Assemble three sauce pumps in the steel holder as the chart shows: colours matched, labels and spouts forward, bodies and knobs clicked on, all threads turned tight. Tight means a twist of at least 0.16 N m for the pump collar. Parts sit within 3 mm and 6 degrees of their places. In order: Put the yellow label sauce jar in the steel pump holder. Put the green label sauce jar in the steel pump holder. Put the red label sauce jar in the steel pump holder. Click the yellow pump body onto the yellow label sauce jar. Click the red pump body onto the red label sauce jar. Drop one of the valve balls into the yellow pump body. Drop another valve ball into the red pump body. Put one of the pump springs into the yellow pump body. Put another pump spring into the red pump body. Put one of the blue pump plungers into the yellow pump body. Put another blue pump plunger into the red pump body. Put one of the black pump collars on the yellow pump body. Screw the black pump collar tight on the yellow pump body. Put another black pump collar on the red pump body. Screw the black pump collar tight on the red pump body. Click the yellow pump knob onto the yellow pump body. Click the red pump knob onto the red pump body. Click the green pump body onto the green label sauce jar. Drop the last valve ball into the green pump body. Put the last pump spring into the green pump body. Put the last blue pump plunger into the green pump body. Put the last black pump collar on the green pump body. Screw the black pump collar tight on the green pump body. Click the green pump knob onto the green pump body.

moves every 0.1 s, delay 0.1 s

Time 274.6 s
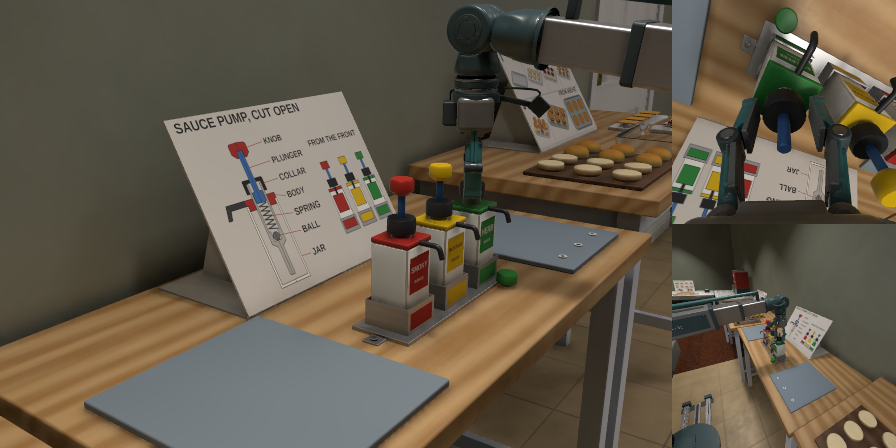C517 R547567517501600499506499400046e567513503

R500500500500434500500
R500500500500434500500
R500500500499434501500
R500500500499433501500
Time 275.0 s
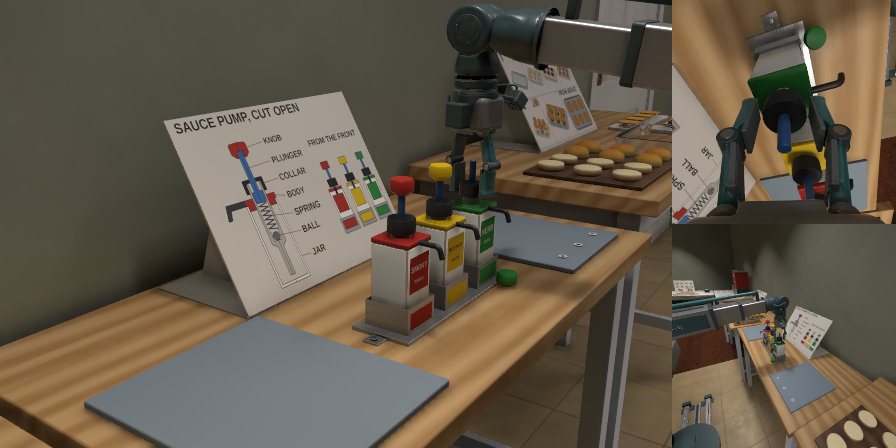C517 R547567517501600500577499436046e567513503

R500500500499433500500
R500500500500433500500
R500500500500446500500
R500500500500468501500
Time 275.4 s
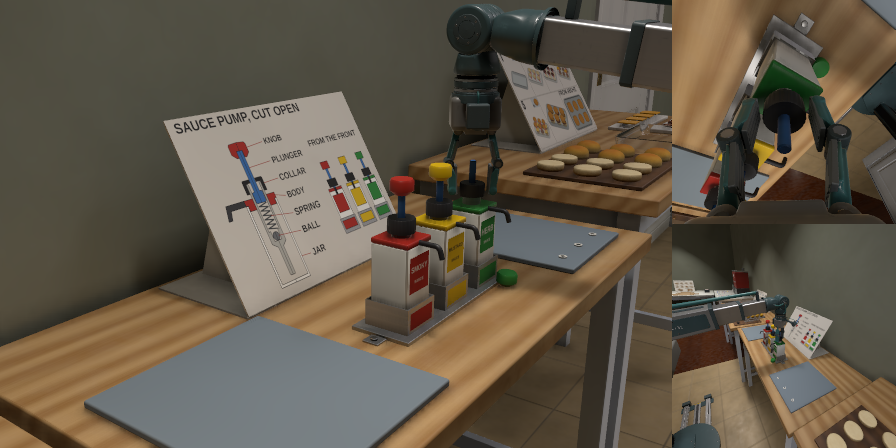C517 R547567517501600499600499504046e567513503

hold
hold
R500500500500500500485
hold
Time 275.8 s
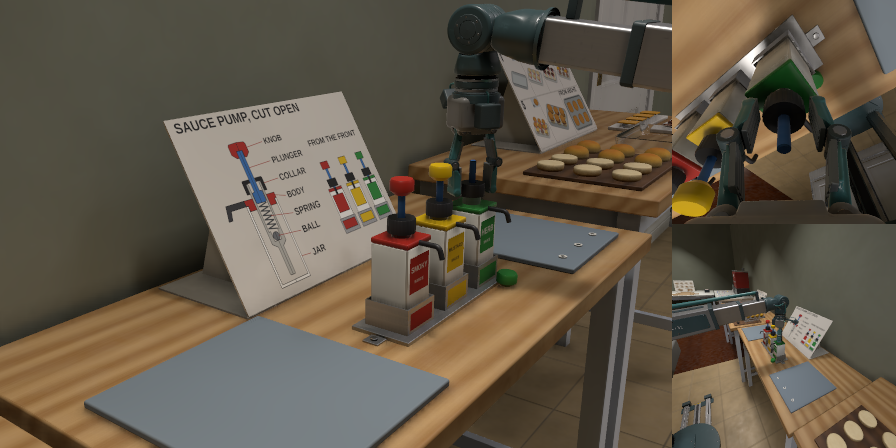C517 R547567517500600499595500531046e567513503

hold
hold
hold
hold
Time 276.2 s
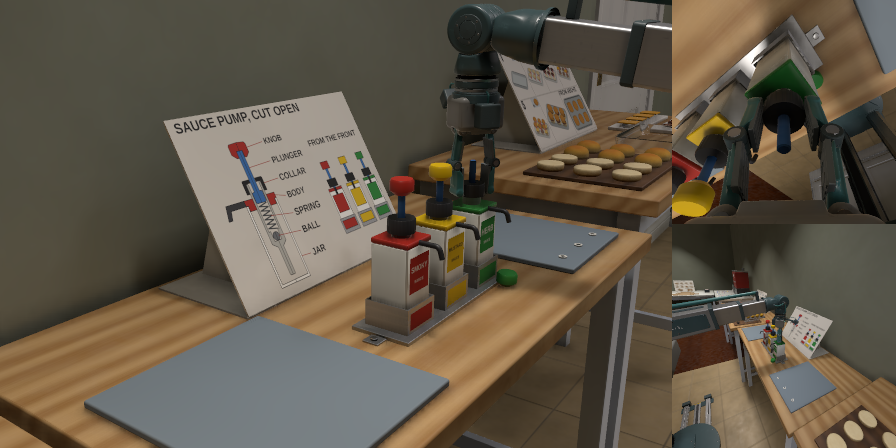C517 R547567517501600499595500531037e567513503

R500500500500512500493
R500501500500534500504
R500501500500554499500
R500501500500563499500
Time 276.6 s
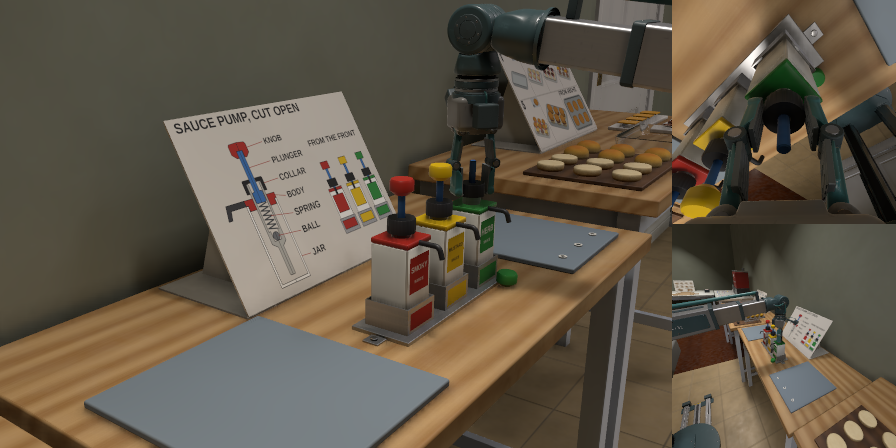C517 R547567517500600499600500508037e567513503

R500501500500566499500
R500501500501566499500
R500501500501567499500
R499501500500567499500
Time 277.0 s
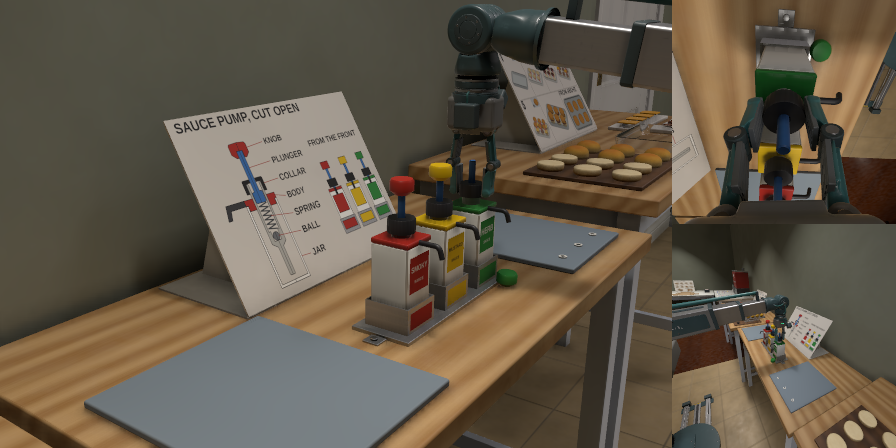C517 R547567517501600499574499433037e567513503

R499501500500567500500
R499501500500566500500
R500501500500566500500
R500501500500567499500
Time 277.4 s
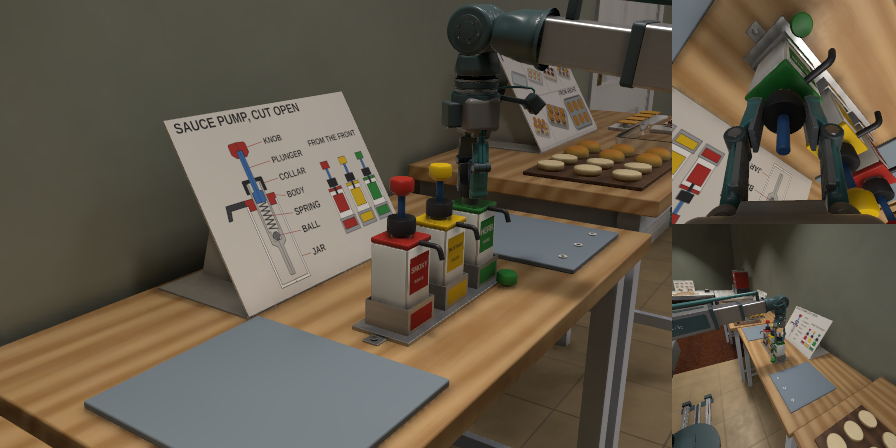C517 R547567517501600499501499400037e567513503

R500501500500567499500
R500501500501567499500
R500501500501566500500
R500501500501566500500
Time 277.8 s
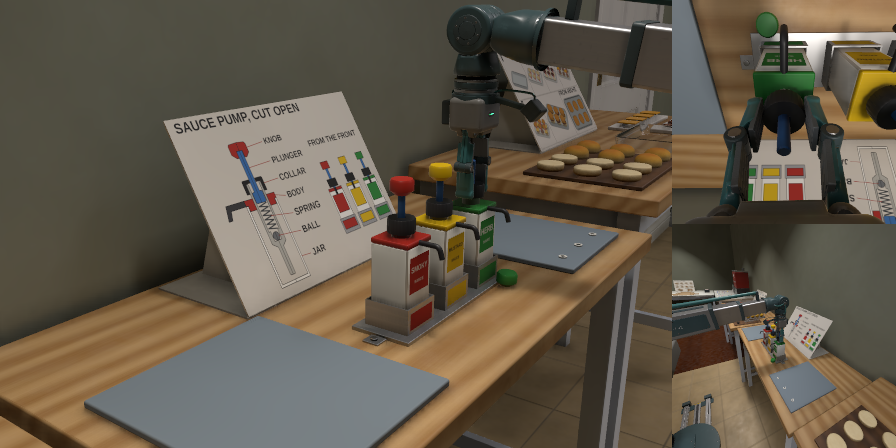C517 R547567517501600499435500424037e567513503

R500501500501567499500
R500501500500567499500
R500501501500567499500
R500501500501566499500
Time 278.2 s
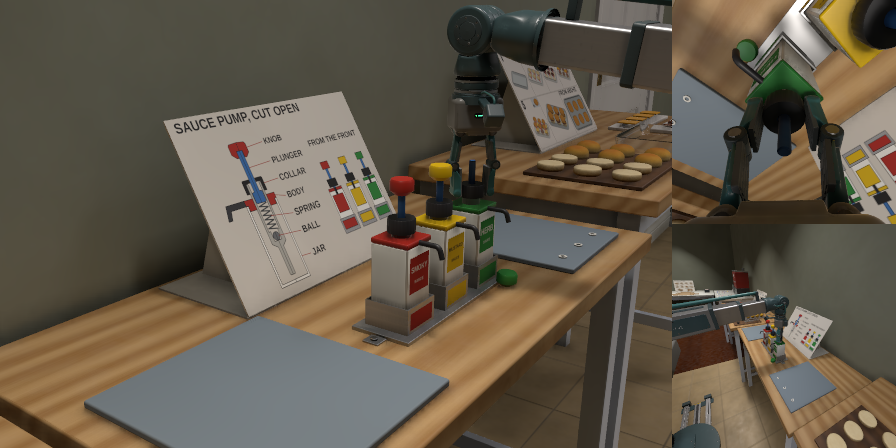C517 R547567517501600499400501507037e567513503

R500501500501567499500
R500501500501567499500
R500501500500567499500
R500501500500566499500
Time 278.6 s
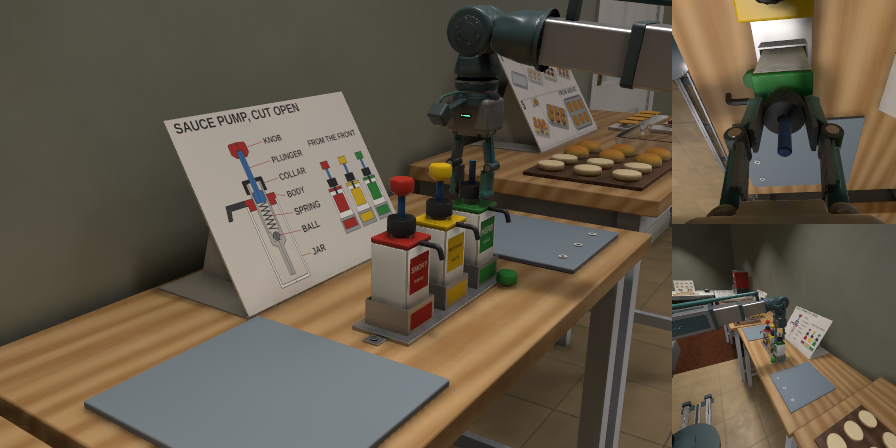C517 R547567517501600500438501578037e567513503

R500501500500554500500
R500500500500532500500
R500500500500513500500
hold
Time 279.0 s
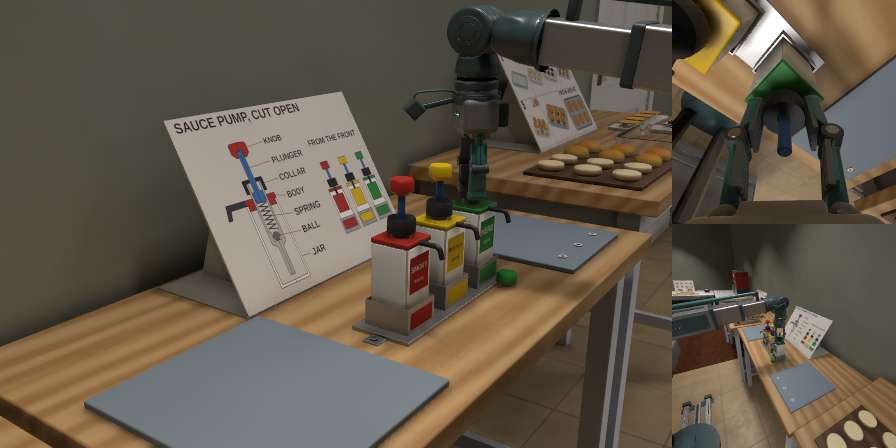C517 R547567517501600500491501600037e567513503

hold
hold
R500500500500500500510
R500500500500500500509
hold
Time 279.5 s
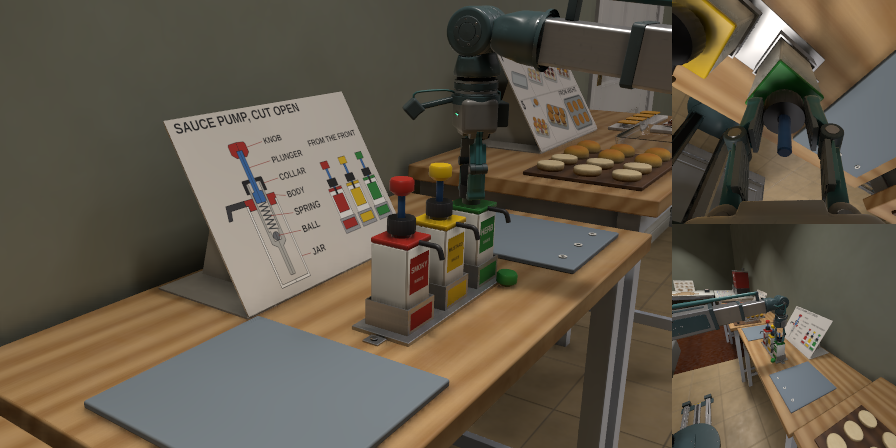C517 R547567517501600500492500600038e567513503

hold
hold
hold
R500500500500488500500
R500500500499466500500
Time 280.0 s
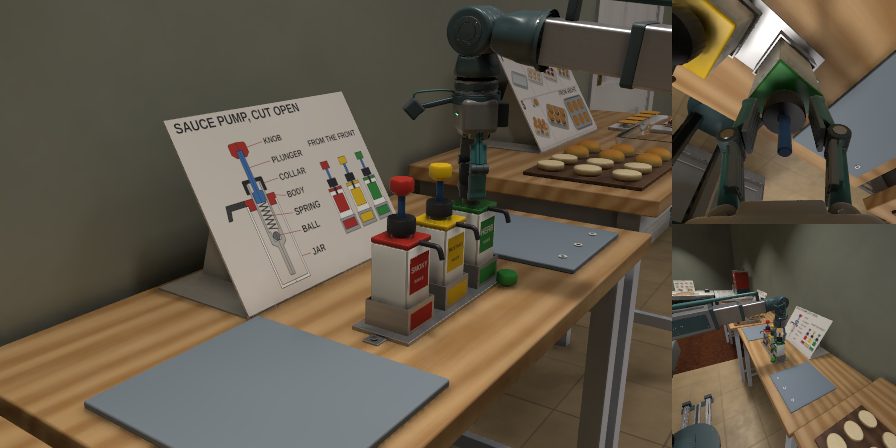C517 R547567517501600500491500600046e567513503

R500500500499446500500
R500500500499437500500
R500500500500434501500
R500500500500434501500
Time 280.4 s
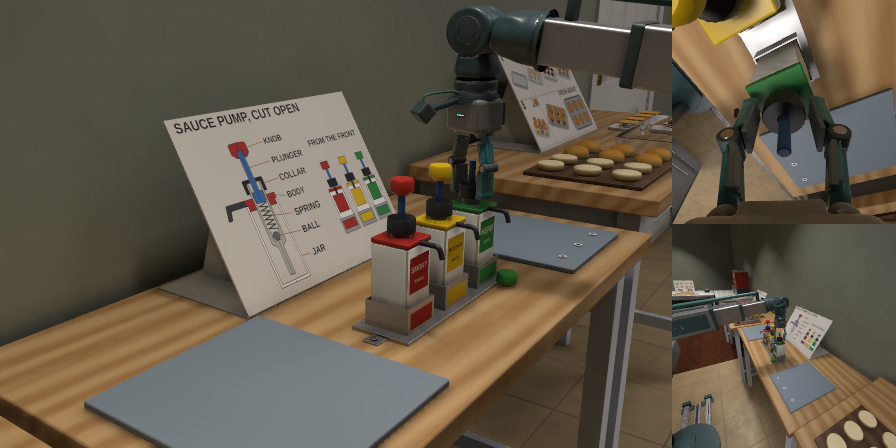C517 R547567517501600499434501575046e567513503

R500500500500433501500
R500500500499433500500
R500500500499434500500
R500500500500434500500
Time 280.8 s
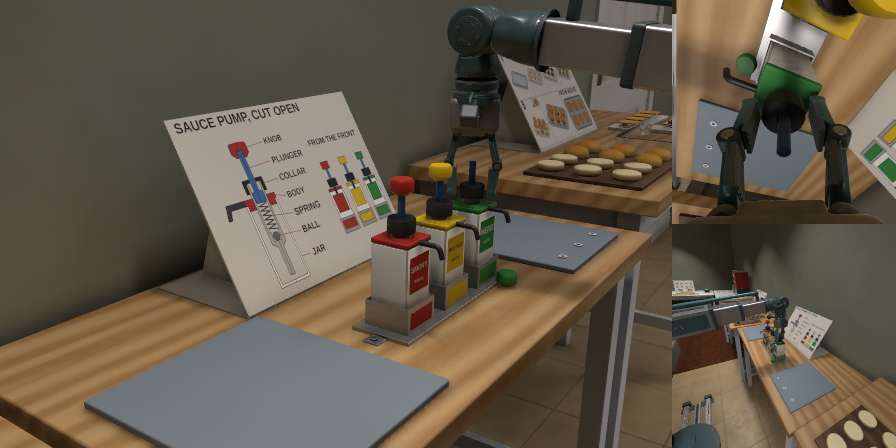C517 R547567517501600499400501502046e567513503

R500500500500434500500
R500500500500433500500
R500500500499433500500
R500500500499433500500
